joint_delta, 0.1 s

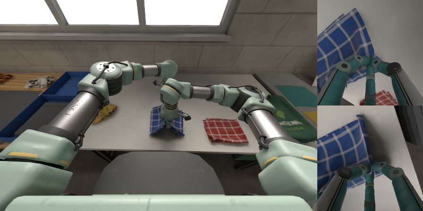R joints 76 23 -84 113 -141 117 111, 417 -54 924, -1 0 -100, -48 88 0, 4, tips 0 -6 147, 8 7 148, -11 5 146. L joints 91 -2 -105 59 123 -88 -99, 581 -57 925, 4 -4 -100, 100 -8 4, 0, tips 0 5 147, 9 -5 147, -7 -3 146. Torso joints 398. Base. Head 0 49. Camera 106 -1 1430, 66 0 -75, 0 -100 0

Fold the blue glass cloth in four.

R534498517506528526494519t500523485i471481476m527486480 L529504513507531468512527t500477485i471516478m526514479 B500500500
